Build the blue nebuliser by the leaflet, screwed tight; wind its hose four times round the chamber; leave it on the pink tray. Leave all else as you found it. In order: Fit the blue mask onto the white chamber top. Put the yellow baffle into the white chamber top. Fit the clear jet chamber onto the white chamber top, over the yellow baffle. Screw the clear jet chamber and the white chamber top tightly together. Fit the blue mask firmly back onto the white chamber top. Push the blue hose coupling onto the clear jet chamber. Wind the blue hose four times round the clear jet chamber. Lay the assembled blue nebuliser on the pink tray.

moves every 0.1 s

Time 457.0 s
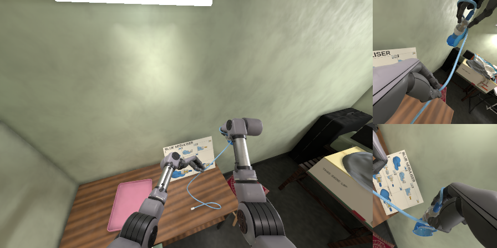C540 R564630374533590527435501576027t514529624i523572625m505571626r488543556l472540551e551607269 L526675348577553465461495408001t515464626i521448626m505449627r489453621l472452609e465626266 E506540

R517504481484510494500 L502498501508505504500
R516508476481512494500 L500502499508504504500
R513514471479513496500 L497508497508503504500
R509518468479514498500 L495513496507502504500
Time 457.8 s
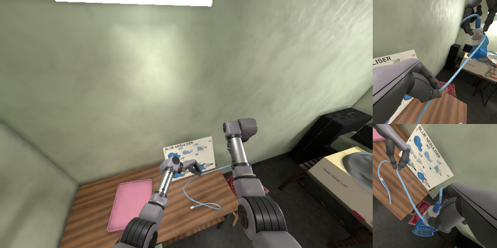C540 R571645348535586464464548580027t514529624i523572625m505572626r488543556l472540551e551603270 L521685346568568472456507411001t515464626i521448626m505449627r489453621l472452609e464631262 E506540

R487539469483512507500 L483533492503496504500
R484539471485512508500 L481533492502495505500
R482540473488510508500 L480534491502494505500
R481540474489509509500 L479534491502495505500
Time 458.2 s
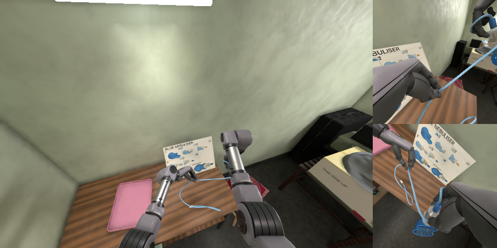C540 R564661335519579442471561574027t514529624i523572625m505572626r488543556l472540551e551609268 L514698343565573479461508408001t515464626i521448626m505449627r489453621l472452609e462638256 E506540

R479540475490507510500 L478533491501495505500
R478540476491507510500 L477532491501494506500
R476539475492507511500 L476531491501494506500
R475538475492508512500 L475529491502495506500
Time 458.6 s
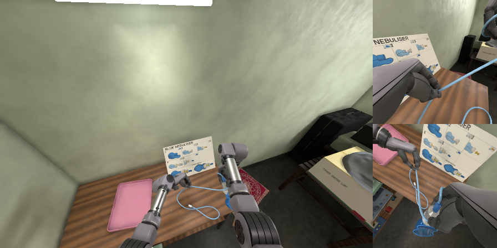C540 R554677324501572431470566569027t514529624i523572625m505572626r488543556l472540551e550618263 L504712339560578485468506405001t515464626i521448626m505449627r489453621l472452609e459643251 E506540

R474535475492509514500 L474525493502495505500
R474533474492510516500 L475522493502495504500
R473531472491512519500 L475519494501495504500
R474527473491512520500 L478515495501496503500
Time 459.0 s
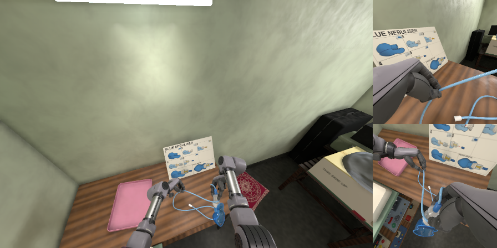C540 R542691313476561424464567565027t514529624i523572625m505572626r488543556l472540551e551627257 L494722336556582491474507404001t515464626i521448626m505449627r489453621l472452609e455647246 E506540

R476521475491513521500 L482510496501496501500
R477516477491513522500 L484507496500496500500
R480510479492512523500 L487504495499497499500
R483505481492512524500 L491500497499498497500
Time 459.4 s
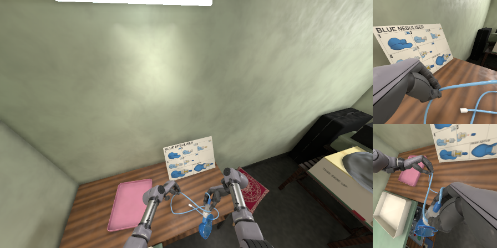C540 R531697304448540425455563564027t514529624i523572625m505572626r488543556l472540551e555636250 L487725335556583494479507402001t515464626i521448626m505449627r489453621l472452609e451649243 E506540

R486498485494512524500 L496496498499499495500
R491492489495512524500 L501491500499499494500
R498483495498511524500 L508484504499499492500
R504476500500511524500 L514478507499499490500
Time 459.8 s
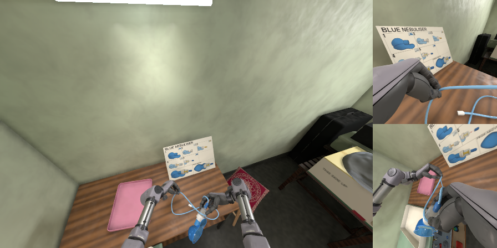C540 R526693299427514433447551568027t514529624i523572625m505572626r488543556l472540551e561643242 L487721335563578494481507402001t515464626i521448626m505449627r489453621l472452609e450650242 E506540

R509468504503510525500 L519472509500500487500
R512462508505509525500 L523468509500501486500
R513455512508508524500 L524465509499501484500
R513452514510507523500 L524464507498501483500
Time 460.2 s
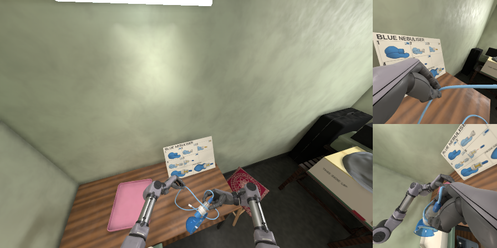C540 R529678302419492442442527577027t513529624i523571625m505572626r488543556l472540551e569645237 L497708338577564493482510402001t515464626i521448626m505449627r489453621l472452609e450649244 E506540

R509451515512506522500 L520467504497501483500
R504452517513506521500 L517469502497501484500
R497451520515507520500 L512470501496501484500
R491453523516508519500 L508472500496501484500
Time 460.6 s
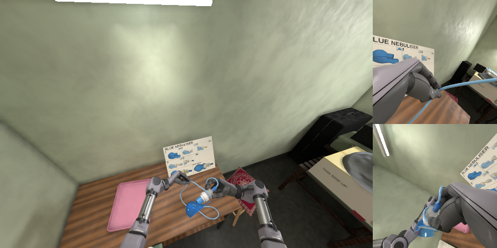C540 R531657309418478447446495584027t513529624i523571625m505572626r488543556l472540551e571643239 L505694339589544489483509402001t515464626i521448626m505449627r489453621l472452609e450649245 E506540

R485457524516509516500 L503476499495501484500
R482459526516510513500 L502477498495502485500
R482462526515511511500 L502479498496502486500
R484467525514511508500 L504480498496503488500
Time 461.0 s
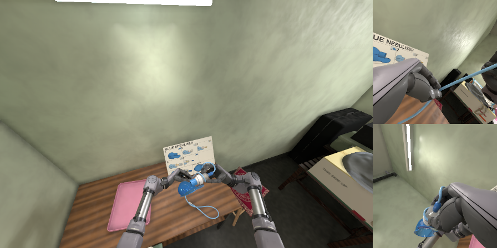C540 R524640320416474452461466586027t513529624i523571625m505572626r488543556l472540551e567638246 L506684338596524485483507402001t515464626i521448626m505449627r489453621l472452609e448649245 E506540

R488474521511511505500 L506483496497503490500
R492478519510509503500 L507485496498503491500
R496487511506506502500 L505492496
hold
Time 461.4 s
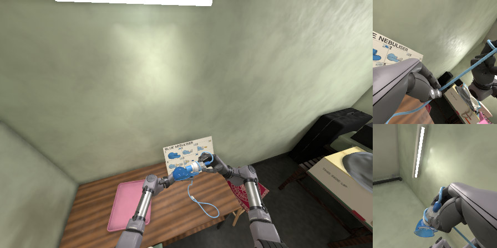C540 R521631327412476459474453584027t513529624i523571625m505572626r488543556l472540551e565635250 L508677337597512481480506402001t515464626i521448626m505449627r489453621l472452609e448648246 E506540

hold
hold
hold
hold
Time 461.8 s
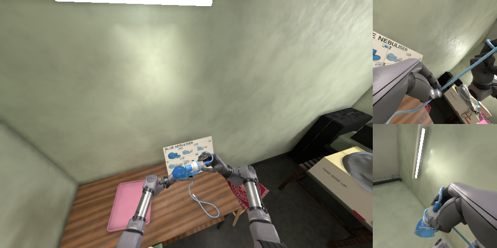C540 R521631327412476460474453584027t513529624i523571625m505572626r488543556l472540551e565635249 L509677337597512481480506402001t515464626i521448626m505449627r489453621l472452609e448648246 E506540

hold
hold
hold
hold
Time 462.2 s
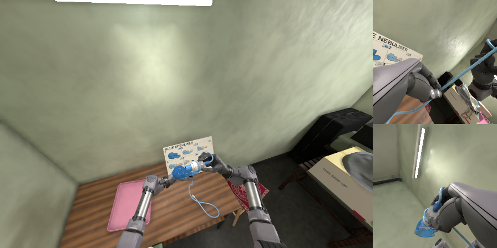C540 R521632327412476460474453584027t513529624i523571625m505572626r488543556l472540551e565635249 L509677337597512481480506402001t515464626i521448626m505449627r489453621l472452609e448648246 E506540

hold
Lt502481494i499508497m500507496r500499500l500498500
Lt501493497i500498500m500496499r499490501l498492501
Lt500510499i502483501m500482499r498480502l495478501
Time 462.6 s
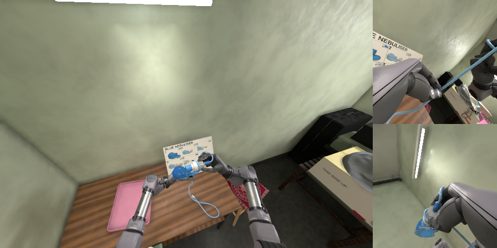C540 R521632327412476460474453584027t513529624i523571625m505572626r488543556l472540551e565635249 L509677337597512481480506402002t515464626i521447626m505448627r489450622l471449610e448648246 E506540

Lt500519499i502479500m500479499r497470501l495477500
Lt500521499i502481499m500478498r498480499
Lt500512500i501488499m500488499l498492499
Li501495499m500495499l499494499
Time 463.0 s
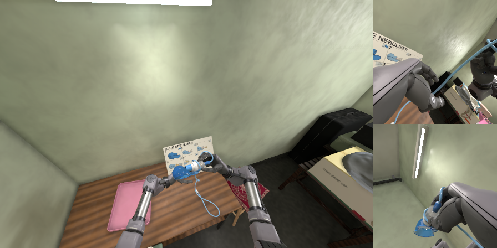C540 R521631327412476460474453584027t513529624i523571625m505572626r488543556l472540551e565635249 L509677337597512481480506402044t515483624i523425626m505424625r487424622l466426610e448648246 E506540

hold
hold
hold
hold
